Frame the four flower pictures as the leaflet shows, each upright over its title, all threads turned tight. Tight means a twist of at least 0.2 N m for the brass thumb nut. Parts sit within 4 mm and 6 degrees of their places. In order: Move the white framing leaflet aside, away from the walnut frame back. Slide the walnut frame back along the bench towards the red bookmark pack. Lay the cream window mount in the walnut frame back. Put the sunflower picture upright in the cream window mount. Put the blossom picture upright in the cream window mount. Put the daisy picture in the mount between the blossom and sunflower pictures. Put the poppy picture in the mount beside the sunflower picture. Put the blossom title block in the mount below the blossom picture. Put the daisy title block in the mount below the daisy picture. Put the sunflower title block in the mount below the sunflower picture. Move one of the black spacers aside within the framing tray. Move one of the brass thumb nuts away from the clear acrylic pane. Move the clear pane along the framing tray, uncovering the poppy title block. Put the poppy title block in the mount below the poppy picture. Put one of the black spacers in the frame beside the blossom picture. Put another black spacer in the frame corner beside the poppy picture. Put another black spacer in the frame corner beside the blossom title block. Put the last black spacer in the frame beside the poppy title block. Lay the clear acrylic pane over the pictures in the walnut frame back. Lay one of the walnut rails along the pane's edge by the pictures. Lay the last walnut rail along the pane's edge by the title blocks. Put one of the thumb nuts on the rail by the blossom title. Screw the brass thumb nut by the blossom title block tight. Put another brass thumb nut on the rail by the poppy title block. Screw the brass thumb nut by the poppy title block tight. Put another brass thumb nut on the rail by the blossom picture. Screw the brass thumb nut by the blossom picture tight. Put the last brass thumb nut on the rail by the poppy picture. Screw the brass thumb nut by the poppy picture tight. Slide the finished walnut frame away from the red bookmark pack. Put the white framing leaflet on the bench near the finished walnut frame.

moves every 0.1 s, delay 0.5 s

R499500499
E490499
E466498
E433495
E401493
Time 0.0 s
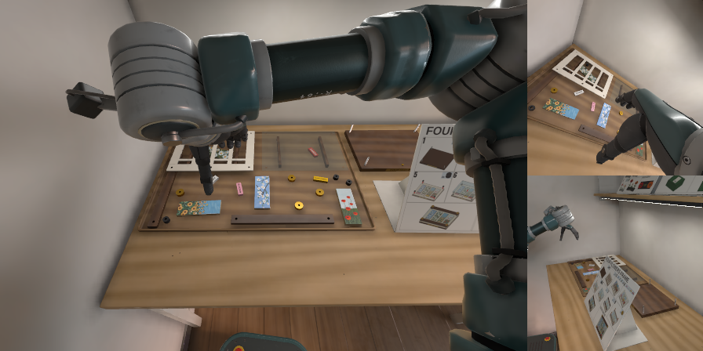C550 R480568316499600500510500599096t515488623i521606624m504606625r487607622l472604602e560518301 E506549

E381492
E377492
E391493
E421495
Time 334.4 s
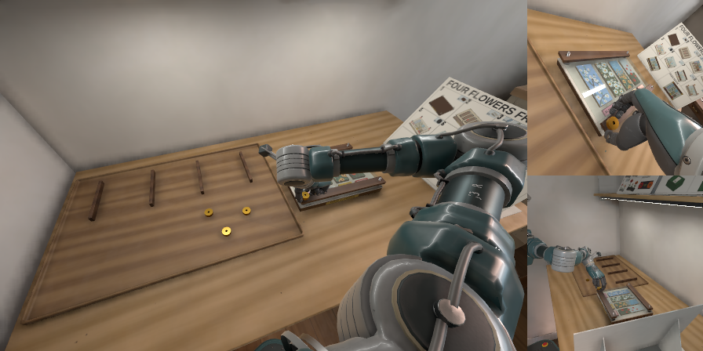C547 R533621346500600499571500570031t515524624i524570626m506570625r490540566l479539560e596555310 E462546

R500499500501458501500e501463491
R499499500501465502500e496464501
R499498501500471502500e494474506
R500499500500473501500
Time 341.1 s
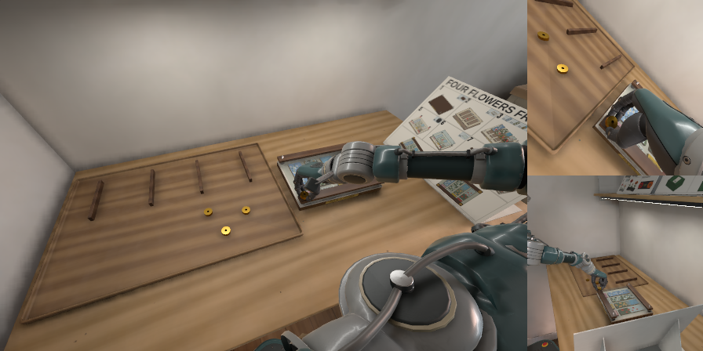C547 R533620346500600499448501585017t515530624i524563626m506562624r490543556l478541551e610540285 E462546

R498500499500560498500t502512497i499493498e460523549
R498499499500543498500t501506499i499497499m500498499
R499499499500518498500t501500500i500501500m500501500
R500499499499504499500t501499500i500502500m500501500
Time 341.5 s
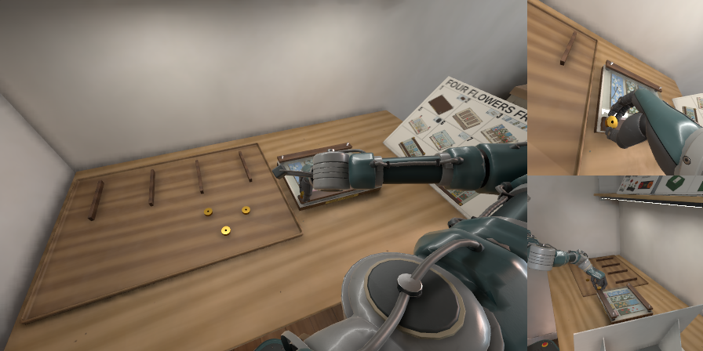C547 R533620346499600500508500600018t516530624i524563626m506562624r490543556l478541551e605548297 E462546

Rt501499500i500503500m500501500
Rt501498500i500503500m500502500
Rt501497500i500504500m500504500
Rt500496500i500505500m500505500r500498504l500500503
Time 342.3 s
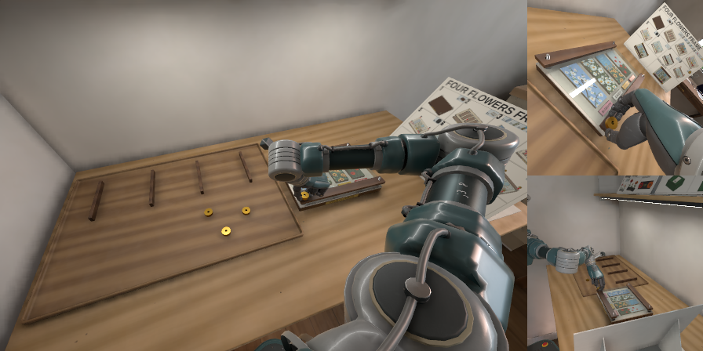C547 R533621346500600500585500552023t515527624i524565626m506564624r490543556l478541551e590558316 E462546

Rr500500502l500500502
Rr500500502
hold
R499499498500499500500r500500501l501500501
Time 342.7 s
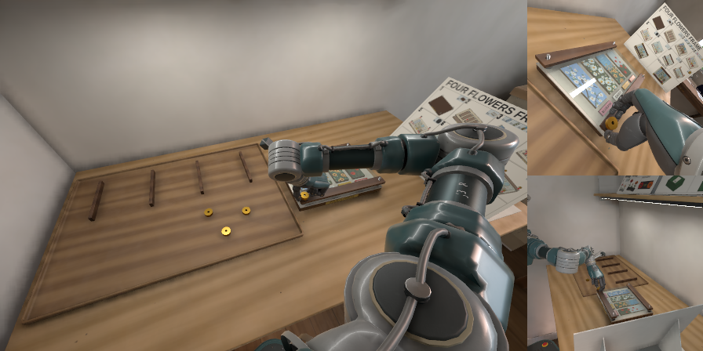C547 R533621346500600500585500553031t515524624i524570626m506569625r490541561l478540555e590558316 E462546

R500499498500482500500
R500499499500459500500
R501499498500445501500
R501499498500440501500e540478446
R500499499501441501500
R499499499501443502500
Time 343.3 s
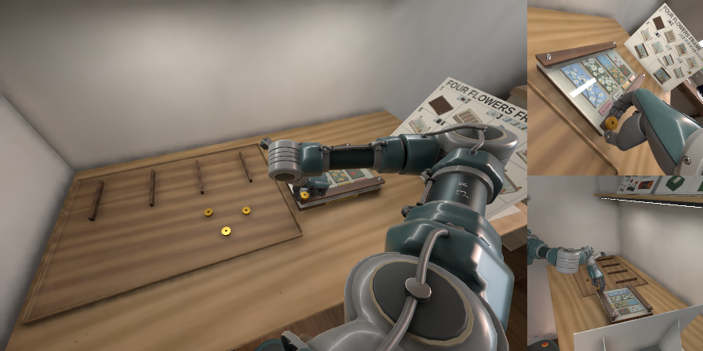C547 R533621346500600500585500553031t515524624i524570626m506570625r490540565l478540558e590558316 E462546

R499499498501449501500
R500498499501459501500e510484474
R500499500500467501500
R500499500500469502500
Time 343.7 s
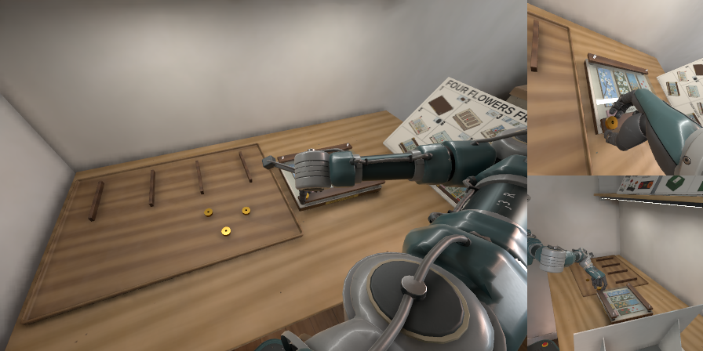C547 R533621346500600499540501592031t515524624i524570626m506570625r490541566l479540559e603551300 E462546

R500499500500471501500
R500499500501473501500
R499499500501473501500
R499499500501473500500e501513503
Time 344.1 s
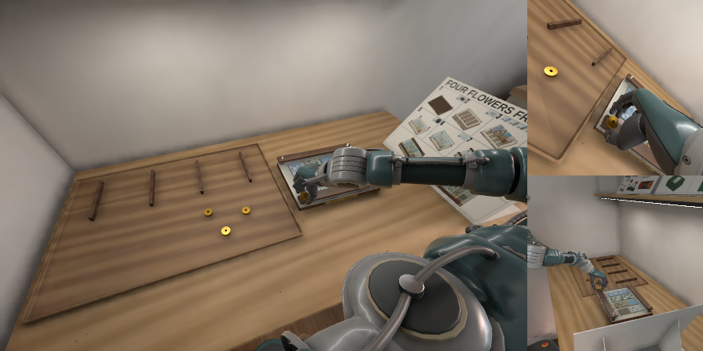C547 R533621346501600499457501590031t515524624i524570626m506570625r490541566l479540559e611543285 E462546

R498500499500472500500
R498500498500465500500
R498500498500458500500
R498499499500453501500
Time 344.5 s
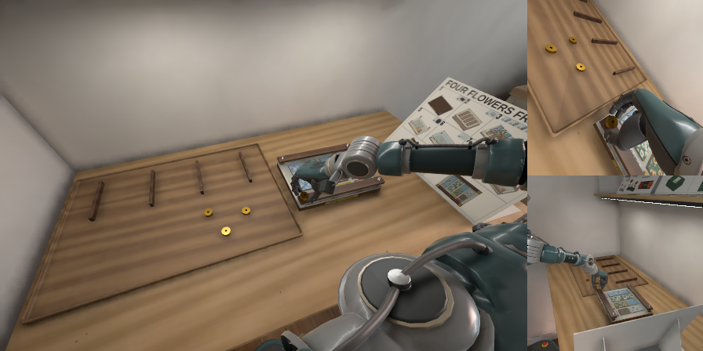C547 R533621346501600499423501564031t515524624i524570626m506570625r490541566l479540559e610538284 E462546

R499500499500446500500
R499500498500441500500
R498500498499440500500
R499500498500440499500
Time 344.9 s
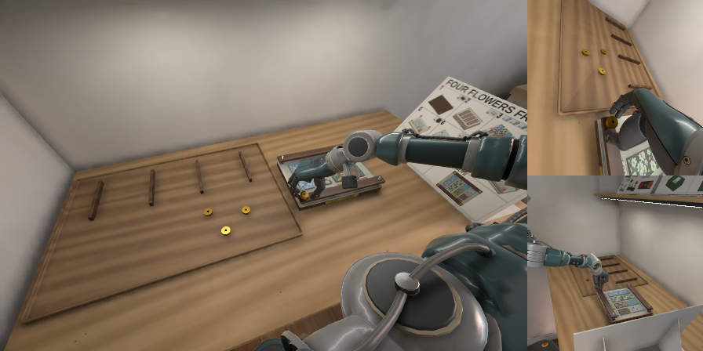C547 R533620346501600500403501525031t515524624i524570626m506570625r490541566l479540559e609543287 E462546

R500500498500439499500
R500500498500439499500e469510532
R500500499500440499500
R500500499501440499500
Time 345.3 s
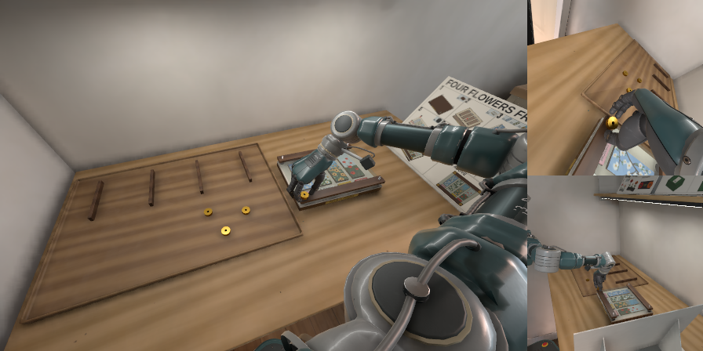C547 R533620346500600501413500451031t515524624i524570626m506570625r490541566l479540559e603551301 E462546

R501500498501440499500
R501500499501451499500t500505500i500494500m500495500e487501510
R500500499501474498500
Ri500494500m500495500
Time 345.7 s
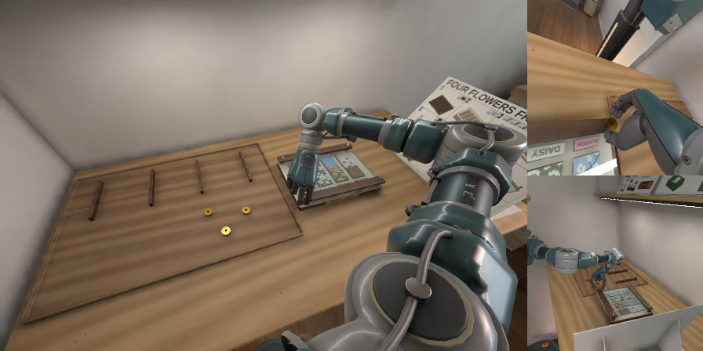C547 R533621345499600500484500401031t515524624i524570626m506570625r490541566l479540559e590558316 E462546

R501500499500499499500t499499500i500495500m500495500
Rt499502499i500498499m500499499
Rt500508498i499497499m500499499r500500499l500500499
Rt500508498r500500497l500500497
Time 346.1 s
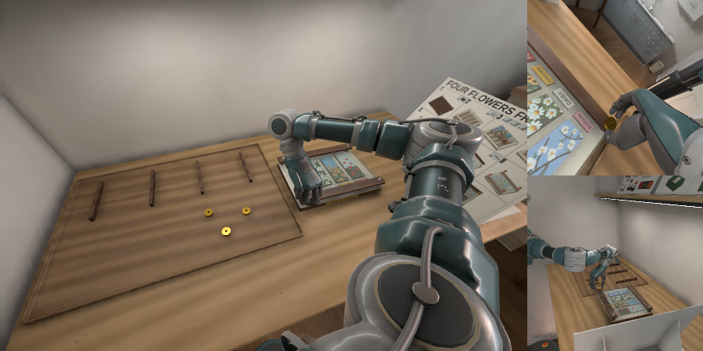C547 R533621345499600500561500421029t516525624i524569626m506569625r490541566l479540559e582560322 E462546

Rm500499500
R500499498500511500500t500507499i499497499m500498500r500500497l500500498
R500499498501534500500t501509498i499496498m500498499r500500497l501501498
R500499498501553500500t501510498i499495499m500497499l501501498
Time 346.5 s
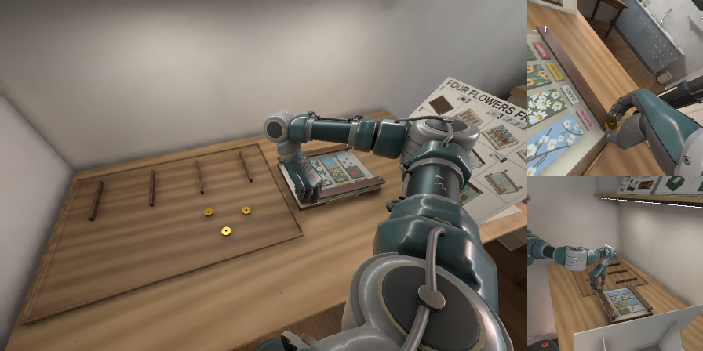C547 R533621345500600500567500425021t515526624i524562625m506563625r490541566l479540559e581559323 E462546

R500499498500559500500t502512498i499495499r500500497l500501498
R500499498500560500500t502513497m500496499l500500498
R500499498500561500500t503514496i499495498r500501497l500500498
R500499498500561501500l500501498
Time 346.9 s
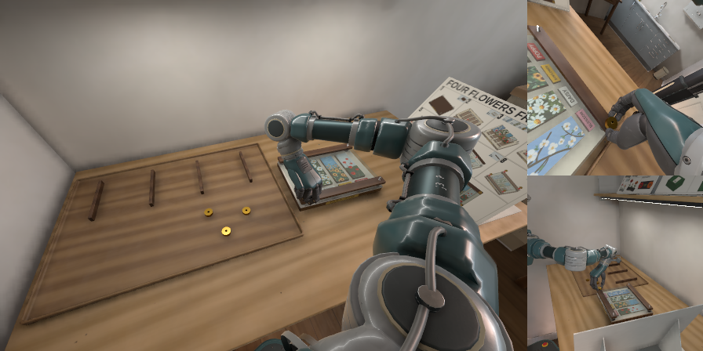C547 R533621345500600500557500418020t515528624i523562625m506562625r490540562l479540556e582559323 E462546

R500499498501561501500m499496498
R500499499501560500500r499501499l500501499e531486460
R500499499500560500500
R500499499500557501500e524487459
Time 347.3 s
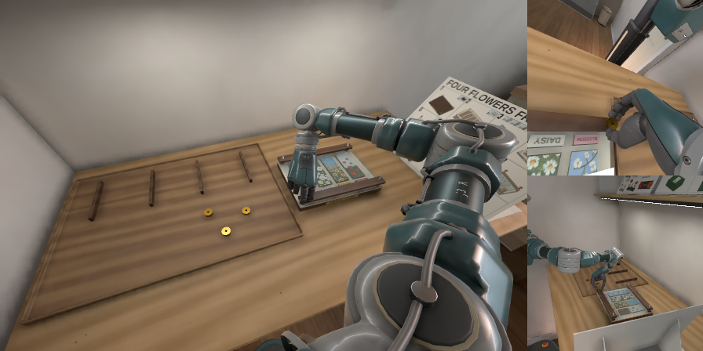C547 R533621345501600500486500401018t513528624i523561625m506562624r490540559l479541553e589558316 E462546

R501499499501551501500t504512497i499494498r500501499
R500499499501546500500
R500499499501540500500
R500499499501533500500
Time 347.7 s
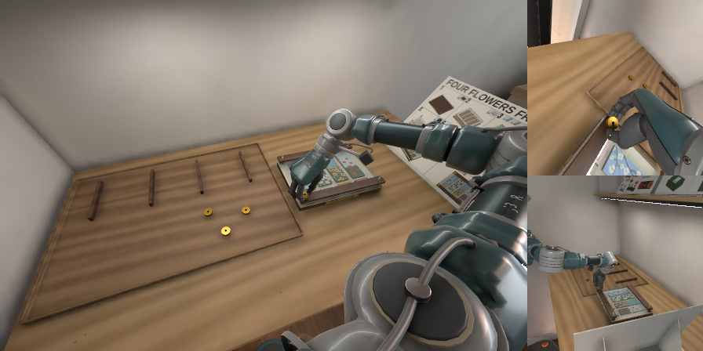C547 R533620346501600500409501459018t513529624i523562625m506562624r490542557l478542551e602551302 E462546

R500499498501528500500e499479494
R500499498500526500500
R499499498500526500500t502510497i499491497
R499500498500528500500
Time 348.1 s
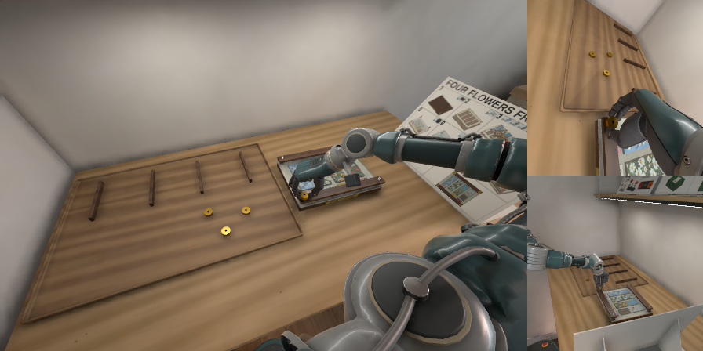C547 R533621346501600499405501530018t514530624i523563625m505563624r490543556l478542551e610546288 E462546

R499500498500530500500
R499499498500531499500
R499499499500534499500
R499500499500542499500
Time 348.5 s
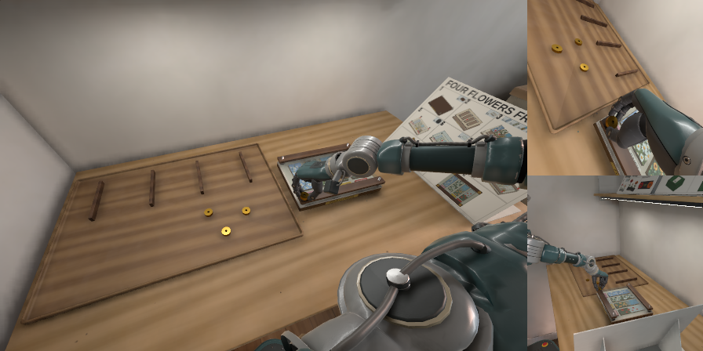C547 R533621346500600499422501563017t515530624i524563625m505563624r490543556l478542551e610538285 E462546

R499500499500551499500
R499500499500557499500
R500499499500559498500
R500499499500560498500
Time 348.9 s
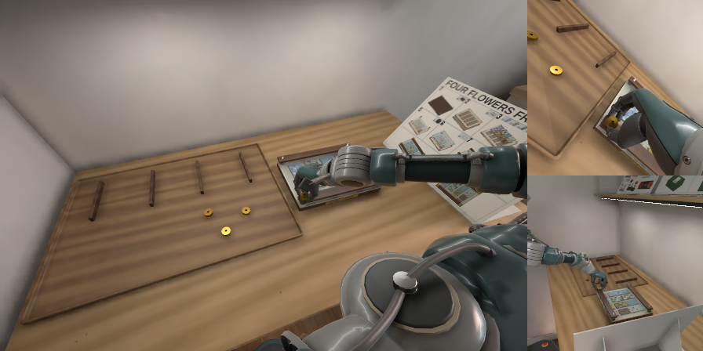C547 R533621346500600499456501590017t514530624i524563625m505563624r490543556l478542551e610541285 E462546

R499499498500557498500t502509498i499495499m500497499
R499499498500536498500t501503500i500499500m500499500
Rt501500500i500501500m500501500
R500499498499502499500t501499500i500502500m500501500
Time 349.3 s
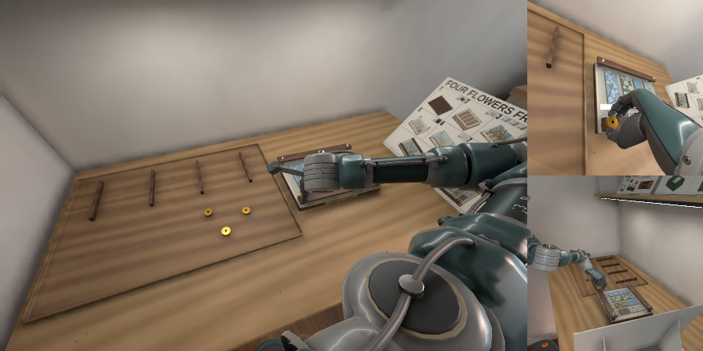C547 R533621346498600500536501593017t514530624i524562625m505562624r490543556l478542551e604550299 E462546

Rt501499500i500502500m500502500
Rt500498500i500502500m500503500
Rt500497500i500503500m500504500
Ri500503500r500500501l500500501
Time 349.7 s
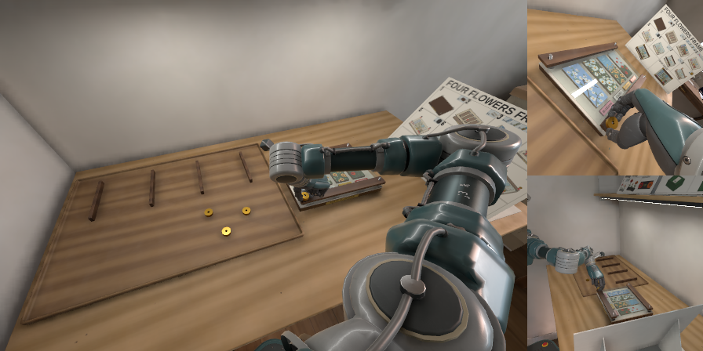C547 R533621346500600501585500553019t514528624i524562625m505562624r490543556l478542551e591558315 E462546

Ri500503500m500503500r500500503l500498503
Ri499502500m501502501r500499503l501497504
Ri499502500m501502501r500498506l500499504
Rt501499500l500500503
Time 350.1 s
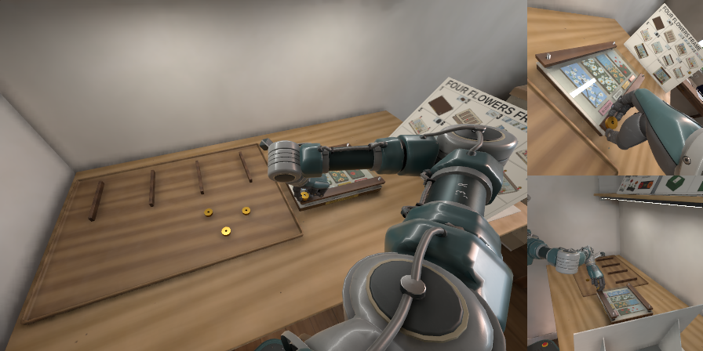C547 R533621346500600500585500553023t514526624i525565625m505565624r490543556l478542551e590559316 E462546

Rm500501500r500500504l500500503
Rr500500502
Rr500500502
R500499499500496500500l501500501
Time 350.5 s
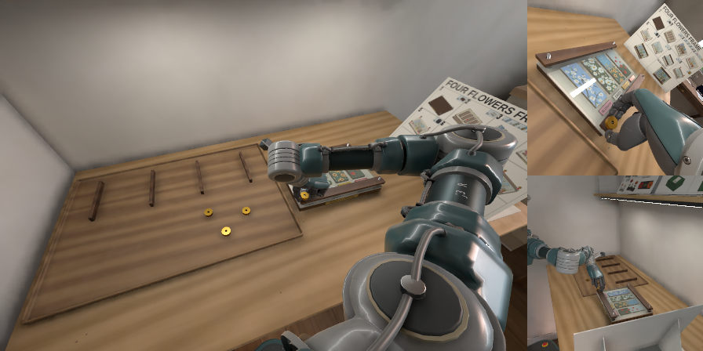C547 R533621346500600500585500553029t514525624i524569625m506569625r490542559l478540555e590559316 E462546

R500499499500476501500r500500501
R501499499500454501500l501500501
R501498499500442501500e540479452
R500498499501440501500
R499498499501441501500e532478445
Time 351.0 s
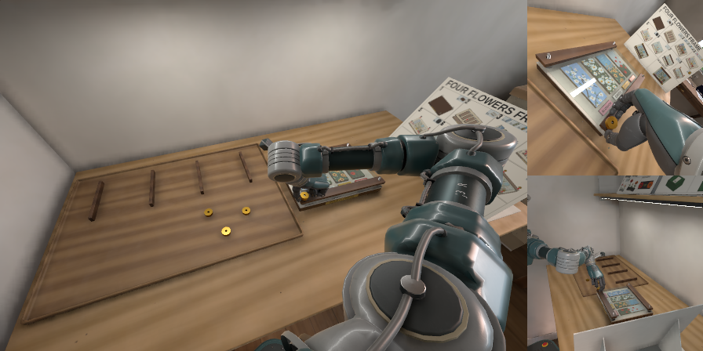C547 R533621346500600500585500553031t515524624i524570625m506570625r490541565l478540558e590559316 E462546

R499498498501444501500
R499498499501453502500
R500499500501462501500
R500499500500467501500
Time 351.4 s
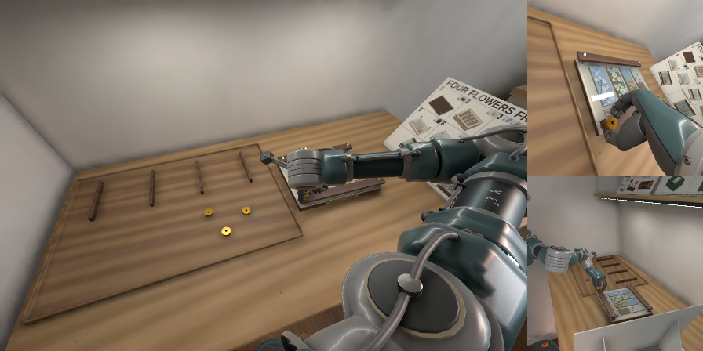C547 R534621346500600499544501590031t515524624i524570625m506570625r490541566l479539559e601552304 E462546

R500499500500469501500
R500499500501472501500
R499499500501473501500
R499499500500473501500e500506504
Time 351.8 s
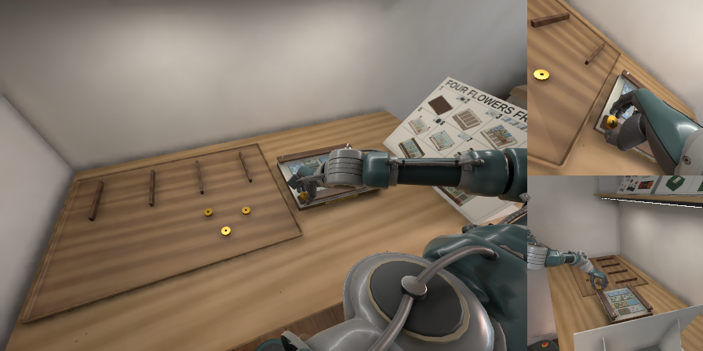C547 R533621346501600499473501596031t515524624i524570625m506570625r490541566l479539559e610544286 E462546

R499500500500473501500e502519504
R499500499500470500500
R498500498500463500500
R498499498500457500500
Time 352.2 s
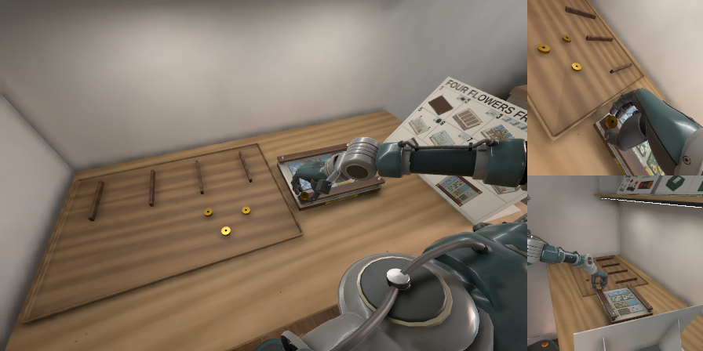C547 R533620346501600500428501569031t515524624i524570625m506570625r490541566l479539559e610537284 E462546

R498499498500451501500
R498500498500444500500
R498500499500440500500
R499500499500440500500
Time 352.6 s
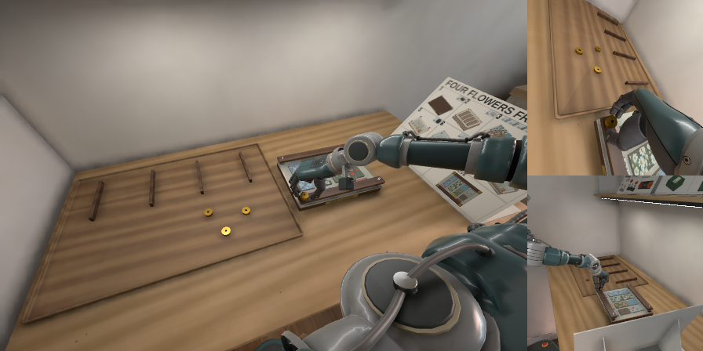C547 R534621346501600500406501535031t515524624i524570625m506570625r490541566l479539559e610542286 E462546

R500500498500440500500
R500500498500439499500
R500500498501439499500e469511531
R500500499501440499500
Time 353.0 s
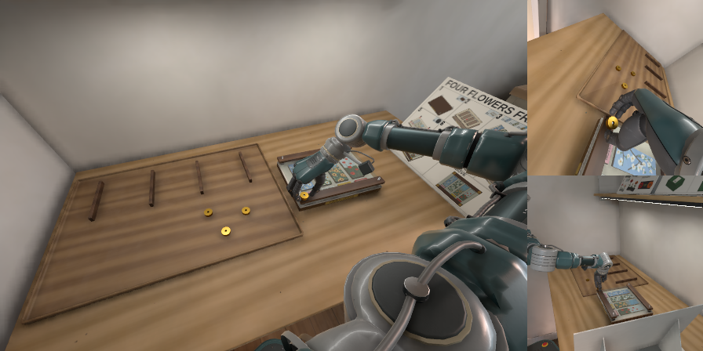C547 R533621346500600500406500465031t515524624i524570625m506570625r490541566l479539559e604550298 E462546

R500499499501440499500
R501501499500440498500m500499500
R500501499500457498500t500506500i500495500m500495500e487500510
R500500499501481499500t500509500i500491500
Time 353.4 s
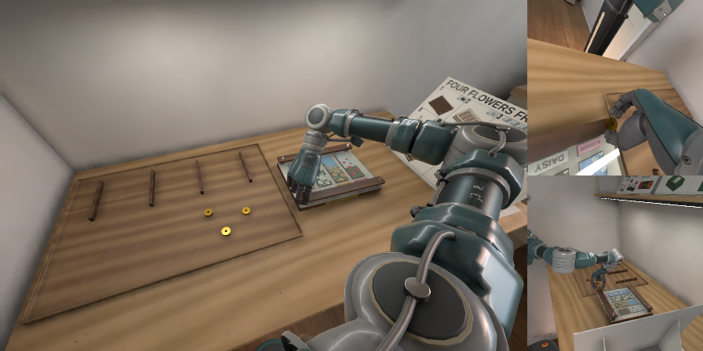C547 R533621345499600500458500409031t515524624i524570625m506570625r490541566l479539559e592557314 E462546

Rt500504500i500496500m500495500
Rt500498500i500496500m500495500
Rt500504499i500499500m500499500
Rt501510498i499497499m500498499r500500498l500500499
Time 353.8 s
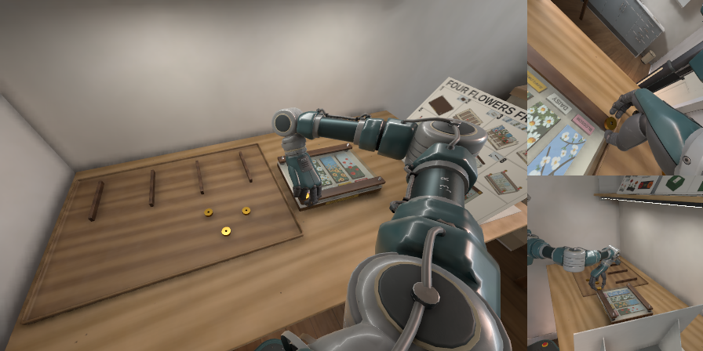C547 R533621345499600500544500410031t515524624i524570625m506570625r490541566l479539559e583560322 E462546

Rt501513497i499496499m500497498r500500497l500500497
R500500498500501500500t501511497
R500500498500518500500t501511497r500500497l501500498
R500499498500541500500t501513496i499495498m500497498r500500497l501501498
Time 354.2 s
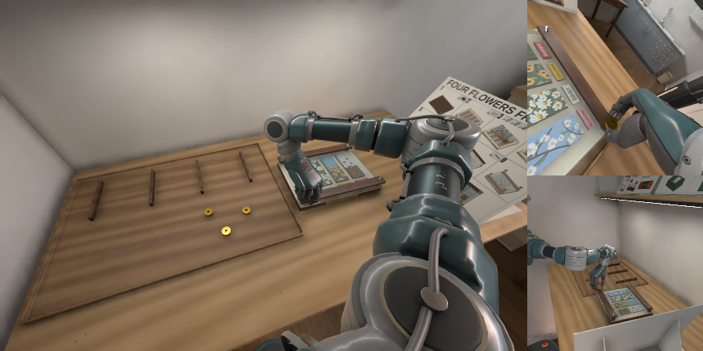C547 R533621345500600500567500426022t515527625i524564625m506564625r490541566l479539559e581559323 E462546

R500499498500556500500t501514496i499494498m500496498l501501498
R500499498500561500500r500500497l500500498
R500499498500561500500l500500498
R500499498500561500500t503513497r500501497l500500498
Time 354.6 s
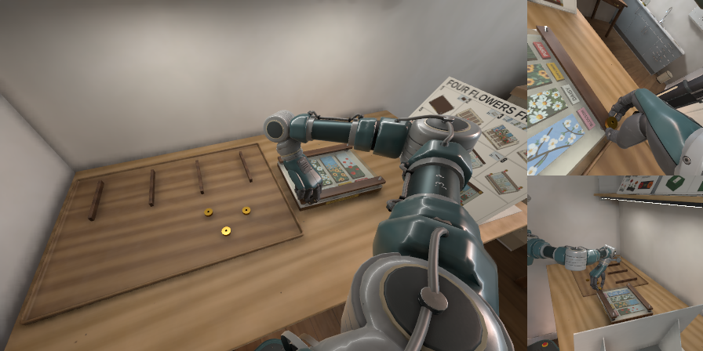C547 R533621345500600500564500423019t515529624i523563625m506562624r490541563l479540556e581559323 E462546

R500499498500561500500
R500499499500561500500t504513497l500501498
R501499499501561500500r499501499e532486458
R501499499501561500500
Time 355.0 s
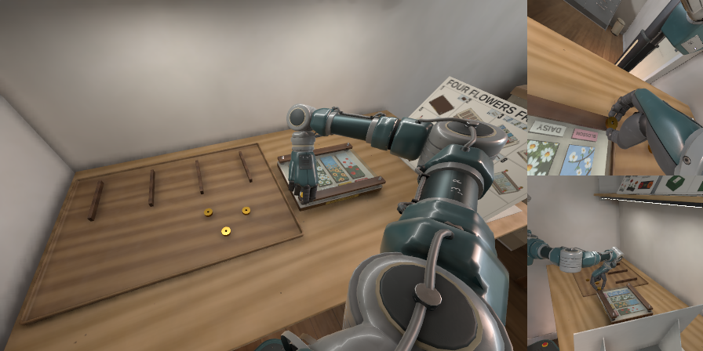C547 R533621345500600500501500400018t514529624i523562625m506562624r490541560l479540554e587558318 E462546

R500499499500556501500
R501499499500549501500t505512497r500501499
R501499499501545501500
R500499499501538500500
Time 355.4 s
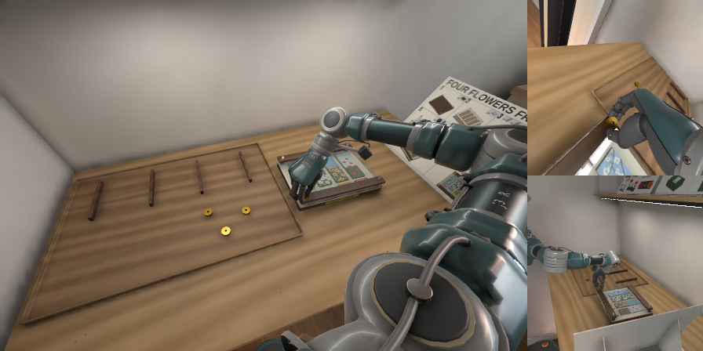C547 R533621346501600500417501445018t513529624i524562625m506563624r490541557l479541551e600553305 E462546

R500499499501531500500e500478492
R500500499500528500500
R499500498500527500500
R499499498500527500500t502511497i499492498
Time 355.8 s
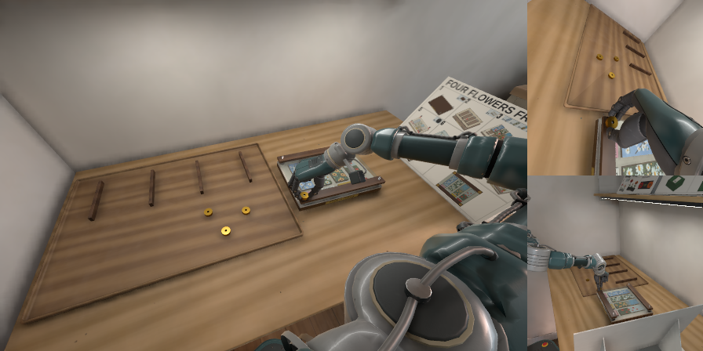C547 R533621346501600499402501519018t514530624i524563625m506563624r490542556l478541551e609547290 E462546

R499500498500528500500
R499500498500530500500
R499500499501530500500
R499500499500535499500
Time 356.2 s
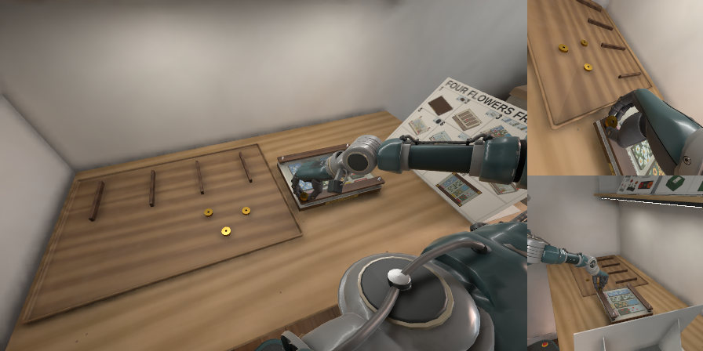C547 R534621346501600499421501561018t516530624i524564625m506563624r490543556l478541551e610539285 E462546

R499500499500544499500
R499500499500552499500
R499500499500557499500
R499500500500560499500
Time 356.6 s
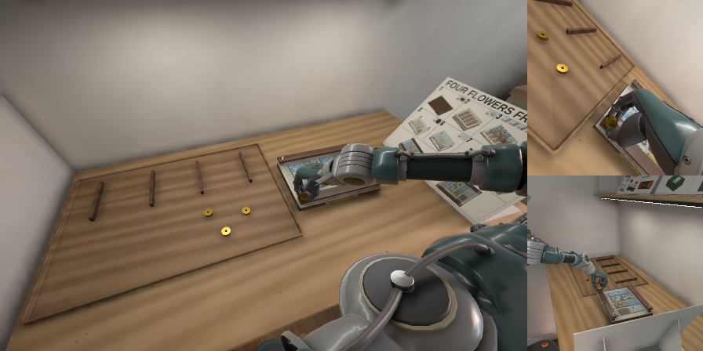C547 R533621346500600500453500588018t515531624i524563625m506563624r490543556l478541551e610540285 E462546

R499500500500561499500
R499500499499553498500t502508498i499496499m500498500
R500499499499531498500t501503500i500499500m500500501
R500499499t501500500i500502500m500501500
